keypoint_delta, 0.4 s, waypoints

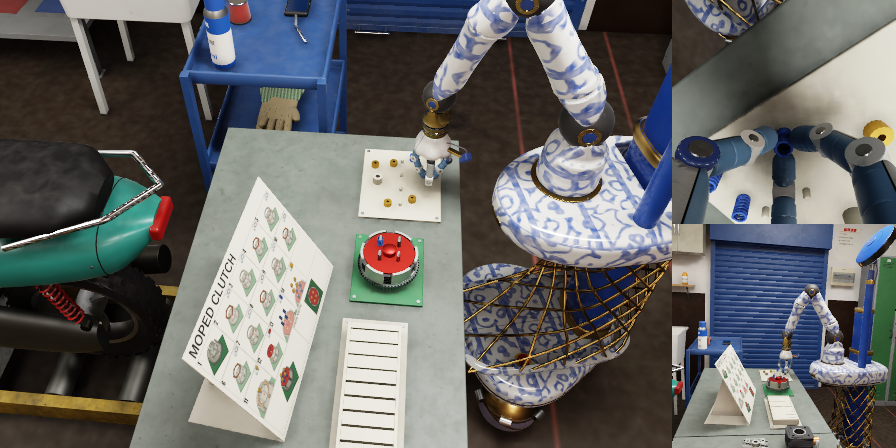R 218 1179 1156, 0 100 -1, -93 0 -36, 12, tips 0 -14 146, 12 7 146, -12 7 146. Base. Camera 1212, -1 76 65, 100 1 0

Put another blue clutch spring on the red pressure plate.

R500498499489500496511500504t500508496i490494495m510494495 B500500500
